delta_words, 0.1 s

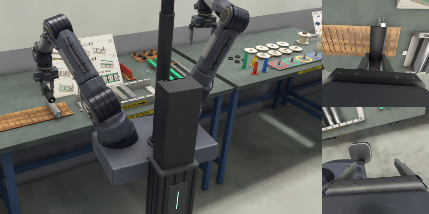R 229 579 1684, 0 100 0, 90 0 43, 110. L -502 852 1597, -1 100 0, 87 1 48, 35. Base. Camera 981, 3 49 87, 100 -6 0

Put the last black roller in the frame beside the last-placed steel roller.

R right 0 tipaway 0 L right 48 up 10 away 26 cw 1 close 9
